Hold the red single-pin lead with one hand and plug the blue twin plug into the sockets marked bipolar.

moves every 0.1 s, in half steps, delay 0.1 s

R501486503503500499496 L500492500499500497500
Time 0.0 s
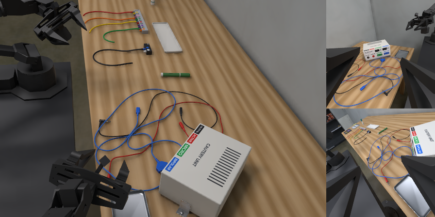C541 R483636362521538590596511473066 L448616459575508434436535432066

R498498515498500503500 L513498494504514505500
R495518535488502509496 L535508481513534517500
R494532552479506515500 L555516470524552522500
R494534560473510518496 L568524464537558516497
R492532560470514519500 L576530464548558501500
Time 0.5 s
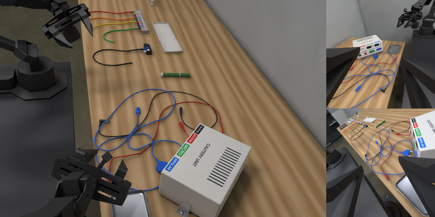C541 R483642366521547586594514470054 L453619456559521422421534449066

R489532561469516521496 L583532464555558486500
R485530559470520519500 L588536459559560475500
R490530559471520517496 L594542456560562466500
R491528558473522514500 L596548450560566459500
R494528560473520510496 L598552447559570452500
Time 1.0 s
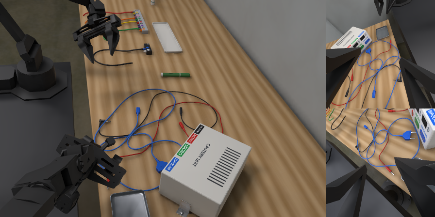C541 R480652378523571567586518452046 L472629446525552418417556509063

R492528560476522509500 L599556441558574446500
R492528560477522507496 L601558437555576444497
R489528561479522508500 L601562430552578440500
R489530561480524506497 L599566422551578439497
R490532559480524506500 L595568417546580439500
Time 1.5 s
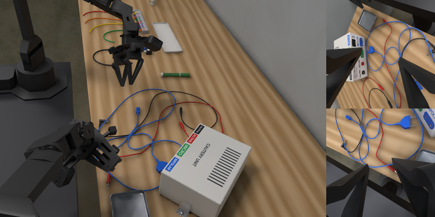C541 R479661389527583548575513435035 L490644434509575435464563569059

R491532558481526505500 L590570412543582440500
R490532555484524504500 L586572412541582440500
R491534553484526504500 L583574412539578444500
R490532548486524503500 L579576412537576447500
R491530541487524502500 L576576413534574448500
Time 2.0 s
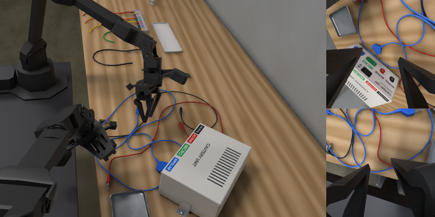C541 R477672398531590529562504421035 L506662417508589455533540586059

R493524535490524501500 L570572419532570451500
R496518530490522501500 L563564423527566455500
R496510526493520500500 L551552435525560459500
R496504519495518501500 L538538446522554464500
R496496514497514501500 L527518460518540471500
